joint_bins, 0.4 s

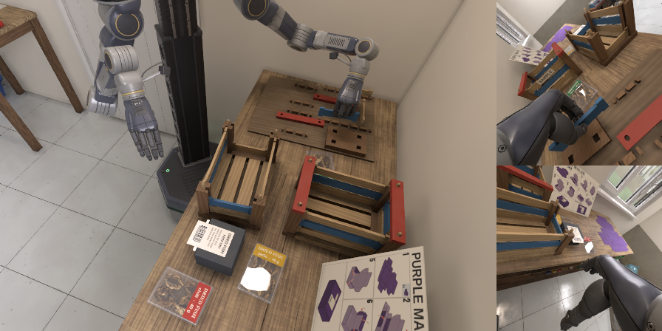R joints 82 28 -76 139 27 -104 18, 357 -235 194, 0 0 -100, 100 0 0, 96, tips 15 -12 123, 21 106 124, 4 106 125, -13 107 122, -28 104 102. L joints 86 56 -66 80 84 -89 -65, 418 439 134, -1 2 -100, -64 77 2, 3, tips 16 -37 124, 21 -56 126, 4 -53 125, -13 -49 121, -28 -52 109. Torso joints 576. Base. Camera 987 -271 826, -53 32 -78, 44 90 6

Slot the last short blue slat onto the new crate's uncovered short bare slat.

127 129 129 128 129 127 129 255 128 128 128 128 128 128 128 128 128 128 128 128 128 128 128 124 119 118 207 113 129 207 0 128 128 128 128 129 128 128 128 128 128 128 128 128 128 128 127 128 128 128
